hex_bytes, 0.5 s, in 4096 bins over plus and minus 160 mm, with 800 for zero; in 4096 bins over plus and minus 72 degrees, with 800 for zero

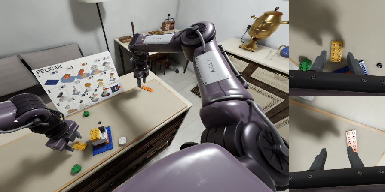R -17 482 567, 0 100 -1, 55 1 84, 50. L -330 525 181, 0 100 0, 20 0 98, 50. Base. Camera 581, 0 73 68, 100 0 0

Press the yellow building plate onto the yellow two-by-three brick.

833A499FA7FF7FF78F8CA7FD8038008008008008CA800800800
